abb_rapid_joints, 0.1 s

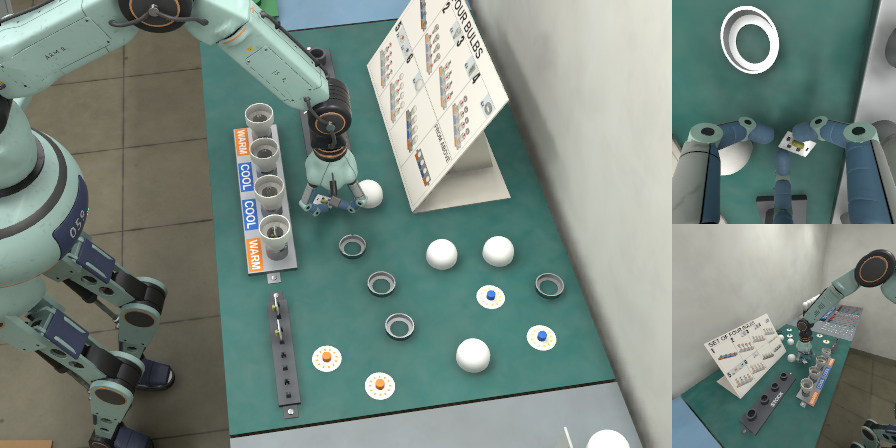R joints -11 46 90 -3 36 -150, 524 105 19, 0 0 -100, -96 29 0, 25, tips 0 -20 131, 18 9 132, -19 9 132. Torso joints 274. Base. Camera 710 -908 1265, -11 61 -78, 99 15 -2
MoveAbsJ [-10.8,46.3,89.9,-2.9,35.9,-150.2], vmax, fine, tool0;
g_MoveTo 25.1;
Set_thumb [0.0,-20.4,130.5];
Set_index [17.9,8.6,132.0];
Set_middle [-19.2,9.2,132.0];
Set_torso [274.2];
Set_base [0.0,0.0,0.0];

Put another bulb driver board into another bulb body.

MoveAbsJ [-10.9,45.6,90.0,-2.8,36.6,-150.2], vmax, fine, tool0;
g_MoveTo 10.1;
Set_thumb [0.0,-21.1,130.9];
Set_index [13.2,7.9,130.0];
Set_middle [-14.2,8.4,130.0];
